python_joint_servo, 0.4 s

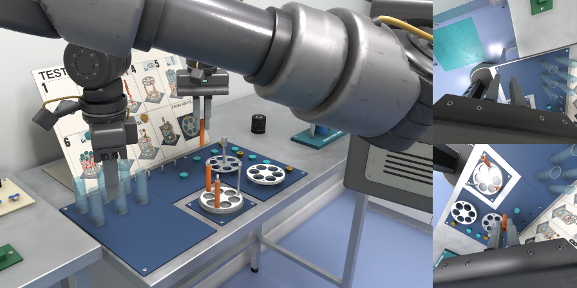R joints 113 -3 -114 89 -65 23 -129, 508 5 137, 0 0 -100, 74 67 0, 10. L joints 119 47 -119 121 -75 14 32, 452 330 145, 0 0 -100, 79 -62 0, 21. Torso joints 774. Base. Camera -13 726 492, 51 -76 -42, -83 -56 1
right.servo_j([1.969, -0.057, -1.985, 1.561, -1.134, 0.399, -2.250])
right.gripper.move(0.010)
left.servo_j([2.082, 0.824, -2.073, 2.109, -1.303, 0.236, 0.563])
left.gripper.move(0.021)
torso.move(0.774)
base.move(0.000, 0.000, 0.000)

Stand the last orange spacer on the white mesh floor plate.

right.servo_j([1.977, -0.072, -1.847, 1.866, -1.158, 0.304, -1.928])
right.gripper.move(0.007)
left.servo_j([2.082, 0.824, -2.073, 2.108, -1.303, 0.235, 0.562])
